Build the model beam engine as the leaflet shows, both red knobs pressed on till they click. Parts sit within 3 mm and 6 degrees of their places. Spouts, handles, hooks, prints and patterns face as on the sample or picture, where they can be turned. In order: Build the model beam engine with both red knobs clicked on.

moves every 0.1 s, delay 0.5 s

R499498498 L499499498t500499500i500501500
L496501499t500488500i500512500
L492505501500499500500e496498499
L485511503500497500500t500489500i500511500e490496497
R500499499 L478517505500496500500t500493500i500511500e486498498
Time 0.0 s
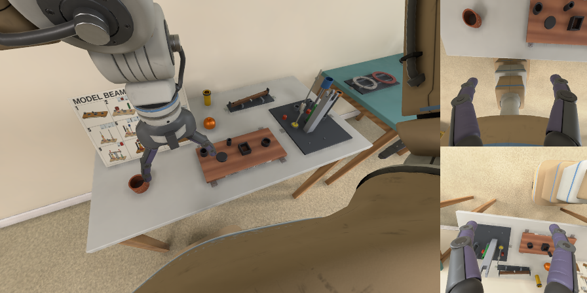C554 R609575308500600500410500457126t500426646i500574647e558490319 L479576294500600500590500543126t500575646i500426647e434500266 E475554

L471523507500495500500t500494500i500511500e481502499
L466526509501495500500t500495500i500511500e478508501
L462529510501494500500t500494500i500511500
L460530510500493500500t500493500i500504500
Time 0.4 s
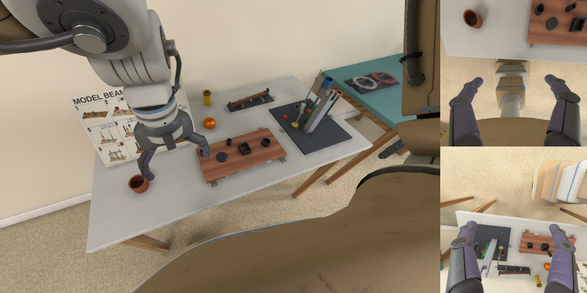C554 R609575307500600500410500457126t500426646i500574647e557490319 L477578295500600500590500544110t500563646i500437647e433500266 E475554

L462530509500494500500t500492500i500504500
L462531510501494500500t500492500i500503500
L462530510501494500500t500501500i500507500
L461531510501493500500t500490500i500523497
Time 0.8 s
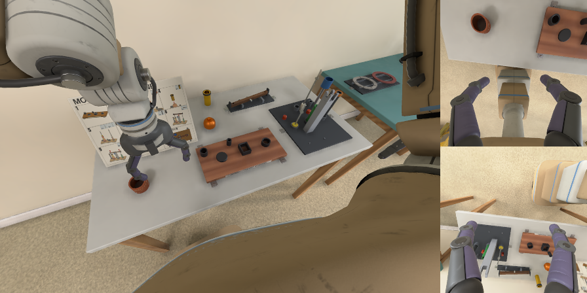C554 R609575308500600500410500457126t500426646i500574647e558490319 L464589299500600500586500551089t500556646i500450647e425501265 E475554

L464531510501494500500t500498500i500501500
L465533509501496500500t500498499i500495500
L468532508
L474529506
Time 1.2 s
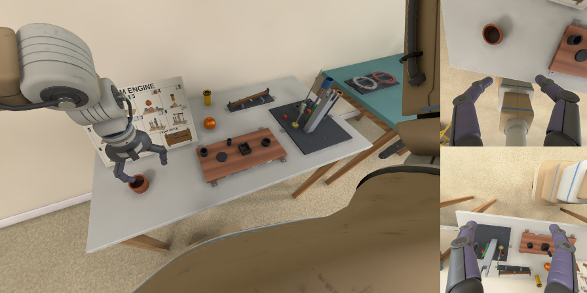C554 R609575308500600500410500457126t500426646i500574647e558490319 L447603304500600500581500559075t500546646i500455647e414510266 E475554

L481526504
L487523502
L493518501
L498512500
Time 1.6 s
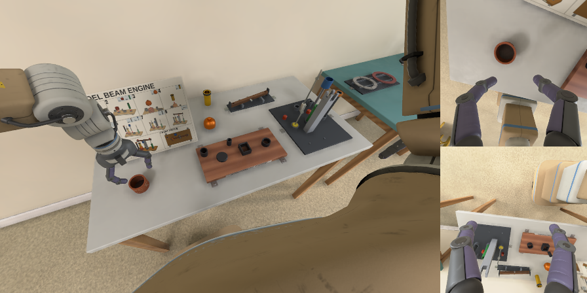C554 R609575308500600500410500457126t500426646i500574647e558490319 L432617308501600500576500565067t500544646i500460647e407520267 E475554

L500506499
hold
hold
hold
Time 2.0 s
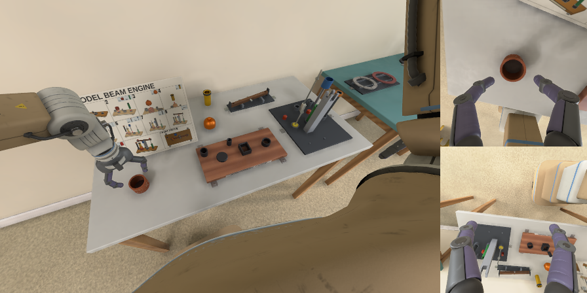C554 R610575308500600500410500457126t500426646i500574647e559490319 L424629310500600500576500565070t500544646i500457647e405528267 E475554

hold
hold
L499498497
hold
L499498498
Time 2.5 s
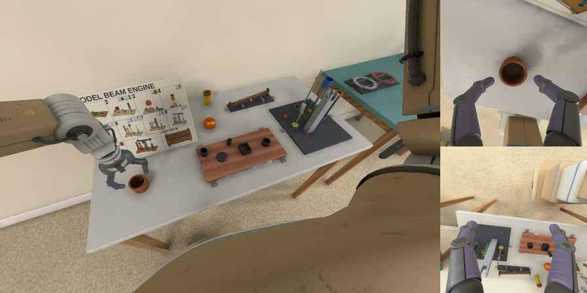C554 R609575308500600500410500457126t500426646i500574647e558490319 L424631311500600500576499565070t500544646i500457647e406531268 E475554

hold
hold
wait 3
L500502499
L500506499
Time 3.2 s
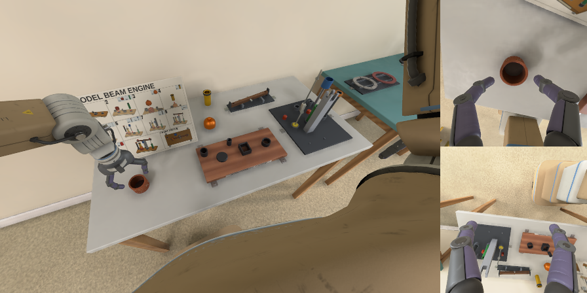C554 R609575308500600500410500457126t500426646i500574647e558490319 L424631310500600500576499565070t500544646i500457647e405531268 E475554

L499512499
L499516498500500500500
L500516498
L500512498
L500507499
L500503499
L500501499
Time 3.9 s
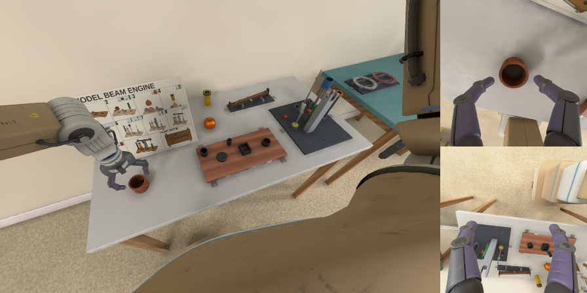C554 R609575308500600500410500457126t500426646i500574647e558490319 L424634311500600500576500565070t500544646i500457647e406533268 E475554

hold
hold
hold
Lt500495500i500505500
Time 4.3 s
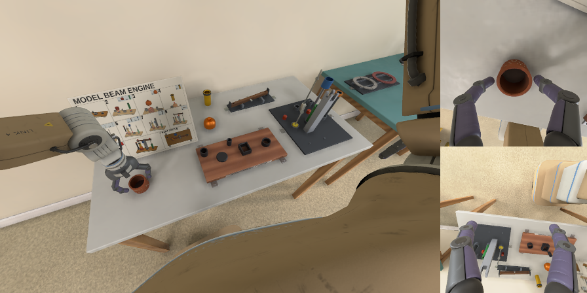C554 R609575308500600500410500457126t500426646i500574647e558490319 L424640310500600500576500565070t500544646i500457647e407537269 E475554

hold
Lt500495500i500505500
Lt500495500i500505500
Lt500495500i500505500
Lt500495500i500505500
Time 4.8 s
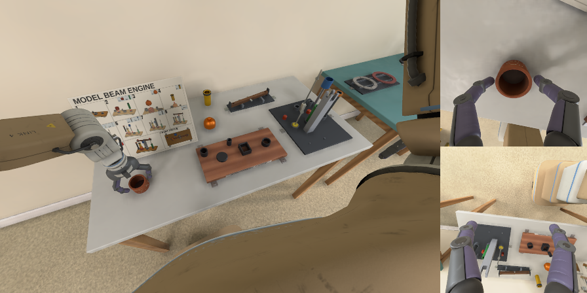C554 R609575308500600500410500457126t500426646i500574647e558490319 L424641311500600500576500565070t500544646i500457647e407538269 E475554

Lt500498500
Lt500493499i500512498
Lt500488498i500520496
Lt500486497i500521495
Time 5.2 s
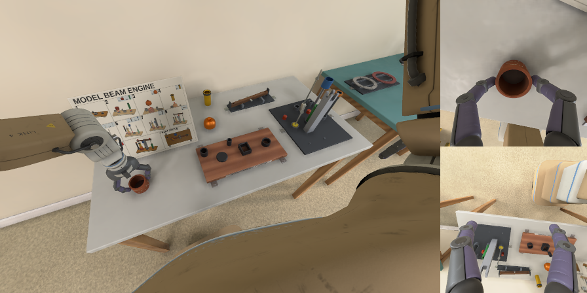C554 R609575308500600500410500457126t500426646i500574647e558490319 L424641311500600500576500565058t500538646i500463647e407538269 E475554

Lt500485497i500521495
hold
Lt500485497
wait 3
R500499496499500499500
R501499494497501499500
R503500492495502498500
R505500489493503497500e493506504
R507500485491504495500e490507504
R508499483489504494500e489510506
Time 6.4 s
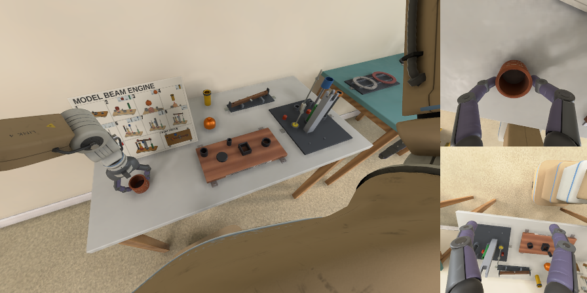C554 R609575307500600500410500457126t500426646i500574647e558490319 L424641311500600500576500565054t500536646i500465647e407538269 E475554

R509498481486505493500e487513508
R512496479484506491500e486516509
R513493477483507489500e484519509
R513490476482507487500e483521509
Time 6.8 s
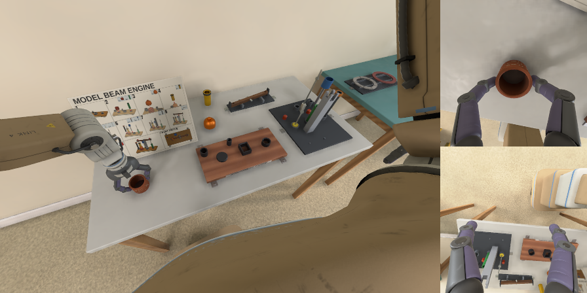C554 R611575304504600491408500460126t500426646i500574647e557492320 L424641311500600500576500565054t500536646i500465647e407538269 E475554

R514486476480508485500e482524509
R515482478480509482500e481526508
R514478479479509479500e480530507
R513474482479508477500e479533507
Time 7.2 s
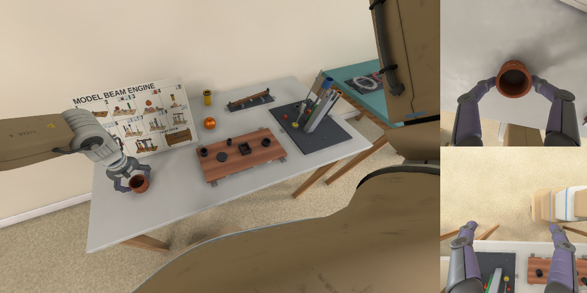C554 R617575295514594469406503467126t500426646i500574647e553497323 L424641311500600500576500565054t500536646i500465647e407538269 E475554

R511470486478508474500e480536505
R508467491479508471500e480539503
R505465497479506468500e480544501
R500464503480504465500e479545499
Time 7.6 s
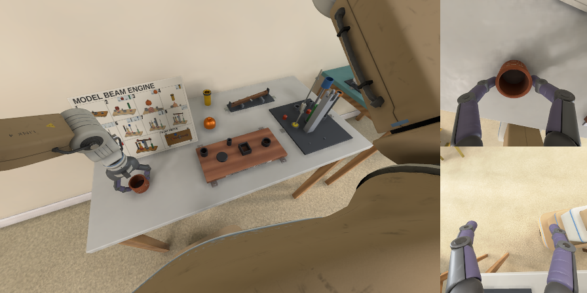C554 R623568285529576442404518477126t500426646i500574647e546506327 L424641311500600500576500565054t500536646i500465647e407538269 E475554

R494466509481502462500e480548494
R488471514483499461500e483548491
R483475519484496458500e484553487
R478481522485492458500e487554483
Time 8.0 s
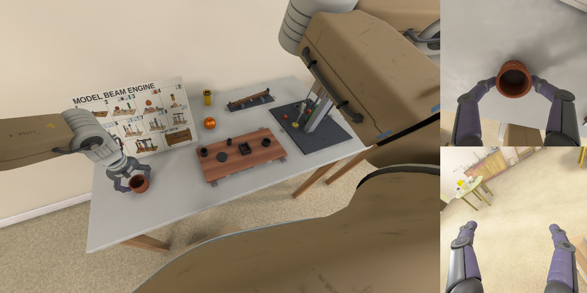C554 R628554280543539419415548478126t500426646i500574647e538520329 L424641311500600500576500565054t500536646i500465647e408538269 E475554

R474489524485489458500e490558478
R473495521486487462500e496558475
R476498519486487467500e504558473
R481497517486490472500e513557472
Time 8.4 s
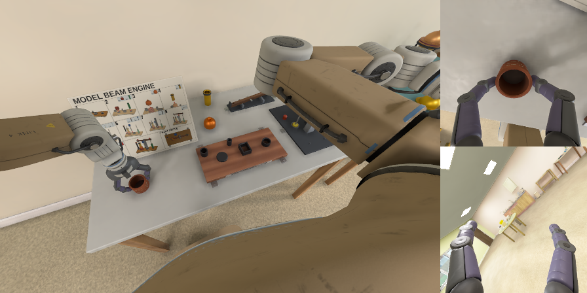C554 R625539285550489414453579462126t500426646i500574647e530540327 L424641311500600500576500565054t500536646i500465647e408538268 E475554

R486494517485495478500e523553472
R489492519484498481500
R489491522483501483500
R486492525482502484500
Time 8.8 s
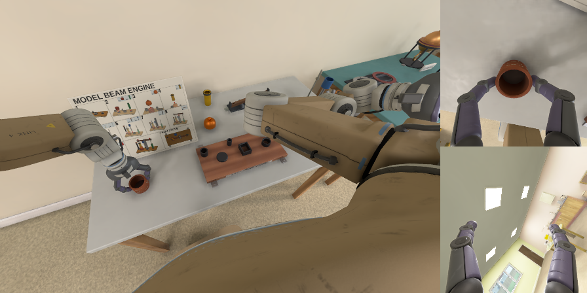C554 R615534296544443430511580442126t500426646i500574647e526562318 L424641311500600500576500565054t500536646i500465647e408538268 E475554

R481495527481502483500
R477499525482503482500
R474502520483503479500
R472502513486502475500
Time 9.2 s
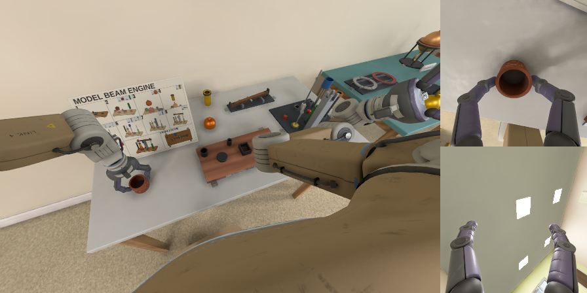C554 R608532305526419448538558428126t500426646i500574647e534585307 L424641311500600500576500565054t500536646i500465647e408538269 E475554

R469501505489501471500
R464501498493498468500
R458503492495494466500e579487461
R454507488496489465500e579475466
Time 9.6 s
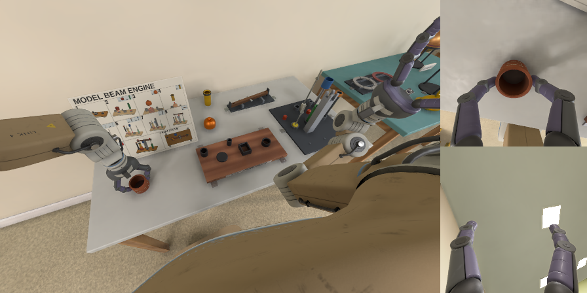C554 R599531317502404471547526416126t500426646i500574647e551601292 L424641311500600500576500565054t500536646i500465647e408538269 E475554

R445513487495482465500e576463480
R432520493490476466500e566456500
R419524503485476467500e548459524
R413526511483481467500e528468542
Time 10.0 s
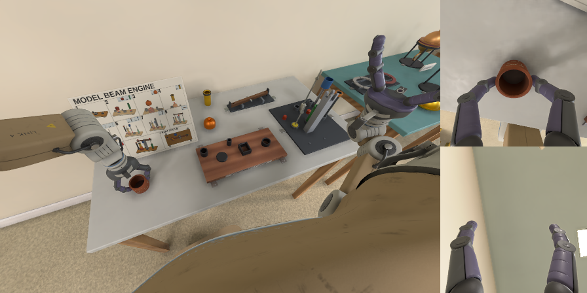C554 R583533319461409485553492415126t500426646i500574647e578606274 L424641311500600500576500565054t500536646i500465647e407538269 E475554

R412529514484488466500e514472550
R417536514486495462500e507472551
R430544512490500460500e505469547
R446553512493505458500e505465542
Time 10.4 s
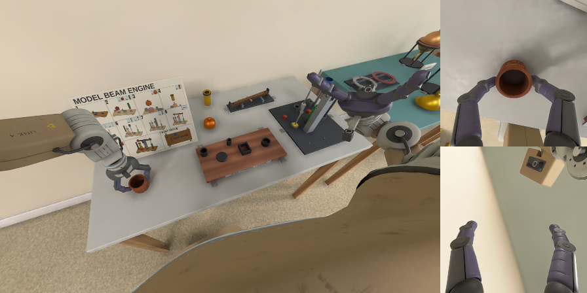C554 R556541317428435476562454437126t500426646i500574647e608592266 L424641311500600500576500565054t500536646i500465647e407538269 E475554

R465559515496510458500e506462534
R484561518498513459500e505461529
R499557518500514463500e504462524
R506545513500512469500e501470519
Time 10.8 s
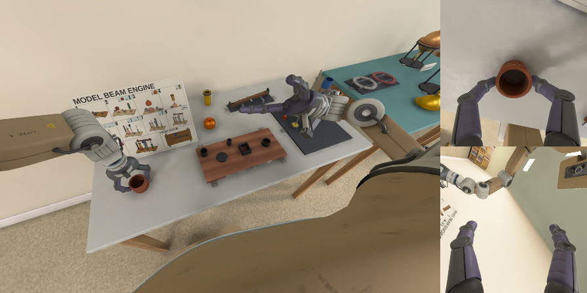C554 R520557322408471474537416461126t500426646i500574647e616580284 L424641311500600500576500565054t500536646i500465647e407538269 E475554

R504532503499508476500e495480518
R497518491497502484500e489490518
R489506481496496490500e485495519
R484500475496492492500e481497522
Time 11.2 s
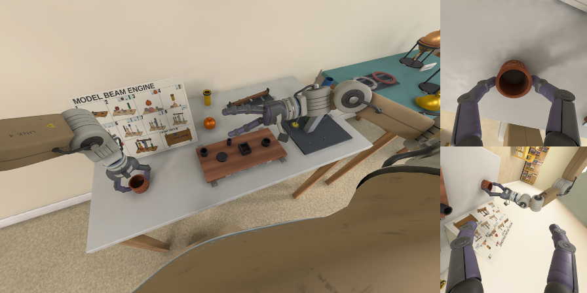C554 R507584329404526486480408467126t500426646i500574647e617566300 L424641311500600500576500565054t500536646i500465647e407538269 E475554

R485498474496490493500e480496522
R488499474496490492500e478494522
R492499476497490491500e479489521
R496500478499491490500e479486520
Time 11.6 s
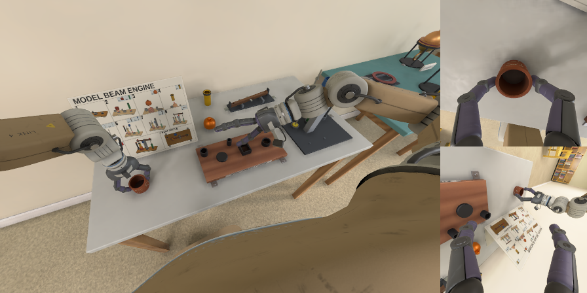C554 R508598329416554491450418472126t500426646i500574647e616556307 L424641311500600500576500565054t500536646i500465647e407538269 E475554

R500501481500491489500e479484519
R504501485501492488500e480482517
R508502490503494487500e480480516
R511503494504495486500e483478513
